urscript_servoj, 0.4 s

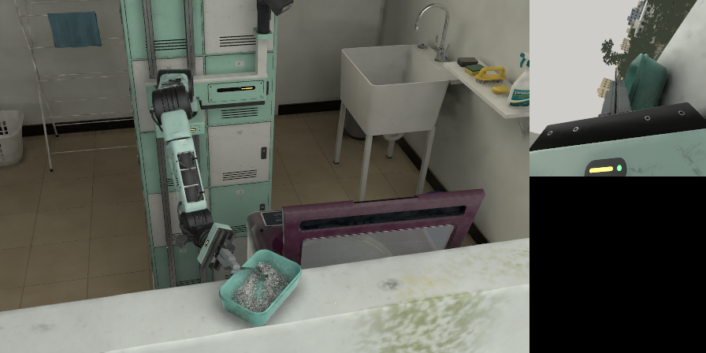R joints 6 67 10 74 -25 -56 -114, 1042 -60 1259, 95 30 10, 23 -46 -85, 1. Torso joints 937. Camera 2019 -222 2211, -80 19 -57, 22 98 2
servoj([0.1121, 1.1639, 0.1777, 1.2989, -0.4323, -0.9776, -1.9951])
rq_move(254)
set_torso([0.937])

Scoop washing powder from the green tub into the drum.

servoj([0.1451, 1.1535, 0.2295, 1.3181, -0.4445, -0.9401, -1.8596])
rq_move(255)
